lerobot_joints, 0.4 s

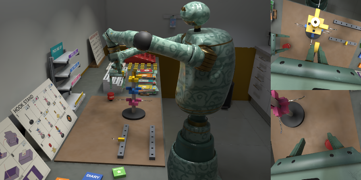R joints 81 35 -87 80 -103 76 -72, 540 -124 933, 0 43 -90, 100 1 0, 77. L joints 115 10 -108 69 160 -113 91, 496 55 1107, -24 1 -97, 1 100 1, 13. Torso joints 358. Base. Camera 327 1412 1549, 5 -92 -38, -100 -6 0
{"right_j1.pos": 80.9, "right_j2.pos": 34.8, "right_j3.pos": -87.4, "right_j4.pos": 80.0, "right_j5.pos": -103.2, "right_j6.pos": 76.2, "right_j7.pos": -72.2, "right_grip.pos": 70, "left_j1.pos": 114.7, "left_j2.pos": 10.4, "left_j3.pos": -107.9, "left_j4.pos": 69.0, "left_j5.pos": 160.3, "left_j6.pos": -113.2, "left_j7.pos": 90.7, "left_grip.pos": 12, "t1.pos": 357.6, "forward.pos": 0.0, "left.pos": 0.0, "turn_left.pos": 0.0}

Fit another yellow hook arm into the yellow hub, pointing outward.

{"right_j1.pos": 81.2, "right_j2.pos": 35.1, "right_j3.pos": -87.3, "right_j4.pos": 80.6, "right_j5.pos": -103.3, "right_j6.pos": 76.4, "right_j7.pos": -71.8, "right_grip.pos": 70, "left_j1.pos": 113.5, "left_j2.pos": 8.3, "left_j3.pos": -105.4, "left_j4.pos": 67.8, "left_j5.pos": 160.0, "left_j6.pos": -114.5, "left_j7.pos": 93.5, "left_grip.pos": 0, "t1.pos": 354.8, "forward.pos": 0.1, "left.pos": 0.2, "turn_left.pos": 0.0}
